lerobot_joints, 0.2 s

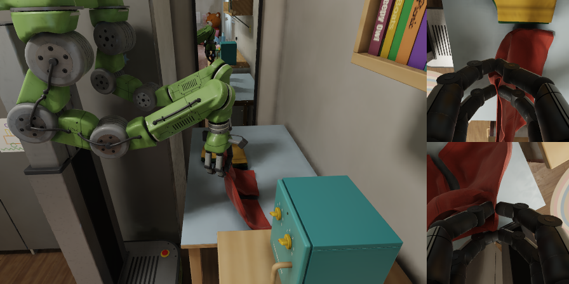R joints -9 -34 87 60 119 149 -112, 435 -141 974, 0 0 -100, -50 -86 0, 0, tips 19 -9 145, 18 5 143, -18 5 143, -18 -5 143. L joints -14 -23 79 60 112 157 -55, 453 105 979, -1 0 -100, 100 -1 -1, 0, tips 19 1 146, 18 -8 147, -18 -7 147, -18 7 147. Torso joints 764. Base. Camera 401 -803 1444, 2 88 -48, 100 -4 -2
{"right_j1.pos": -8.9, "right_j2.pos": -33.8, "right_j3.pos": 86.7, "right_j4.pos": 60.5, "right_j5.pos": 119.2, "right_j6.pos": 148.9, "right_j7.pos": -111.7, "right_grip.pos": 0, "right_thumb_x.pos": 18.8, "right_thumb_y.pos": -9.4, "right_thumb_z.pos": 144.9, "right_index_x.pos": 18.4, "right_index_y.pos": 4.8, "right_index_z.pos": 142.8, "right_middle_x.pos": -18.4, "right_middle_y.pos": 4.6, "right_middle_z.pos": 142.8, "right_ring_x.pos": -18.4, "right_ring_y.pos": -4.6, "right_ring_z.pos": 142.8, "left_j1.pos": -13.8, "left_j2.pos": -23.0, "left_j3.pos": 78.6, "left_j4.pos": 60.4, "left_j5.pos": 112.1, "left_j6.pos": 157.4, "left_j7.pos": -54.8, "left_grip.pos": 0, "left_thumb_x.pos": 18.8, "left_thumb_y.pos": 1.1, "left_thumb_z.pos": 146.3, "left_index_x.pos": 18.4, "left_index_y.pos": -7.5, "left_index_z.pos": 147.4, "left_middle_x.pos": -18.4, "left_middle_y.pos": -7.3, "left_middle_z.pos": 147.4, "left_ring_x.pos": -18.4, "left_ring_y.pos": 7.5, "left_ring_z.pos": 147.0, "t1.pos": 763.8, "forward.pos": 0.0, "left.pos": 0.0, "turn_left.pos": 0.0}

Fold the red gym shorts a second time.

{"right_j1.pos": -8.9, "right_j2.pos": -33.8, "right_j3.pos": 86.7, "right_j4.pos": 60.5, "right_j5.pos": 119.2, "right_j6.pos": 148.9, "right_j7.pos": -111.7, "right_grip.pos": 0, "right_thumb_x.pos": 18.3, "right_thumb_y.pos": 20.7, "right_thumb_z.pos": 124.9, "right_index_x.pos": 18.4, "right_index_y.pos": -32.3, "right_index_z.pos": 114.3, "right_middle_x.pos": -18.4, "right_middle_y.pos": -30.6, "right_middle_z.pos": 115.5, "right_ring_x.pos": -18.4, "right_ring_y.pos": 30.6, "right_ring_z.pos": 115.5, "left_j1.pos": -13.2, "left_j2.pos": -23.5, "left_j3.pos": 79.0, "left_j4.pos": 60.5, "left_j5.pos": 112.1, "left_j6.pos": 157.3, "left_j7.pos": -55.4, "left_grip.pos": 0, "left_thumb_x.pos": 18.6, "left_thumb_y.pos": -31.9, "left_thumb_z.pos": 120.6, "left_index_x.pos": 18.4, "left_index_y.pos": 39.3, "left_index_z.pos": 107.8, "left_middle_x.pos": -18.4, "left_middle_y.pos": 40.1, "left_middle_z.pos": 106.8, "left_ring_x.pos": -18.4, "left_ring_y.pos": -39.7, "left_ring_z.pos": 108.4, "t1.pos": 763.9, "forward.pos": 0.1, "left.pos": 0.0, "turn_left.pos": 0.0}
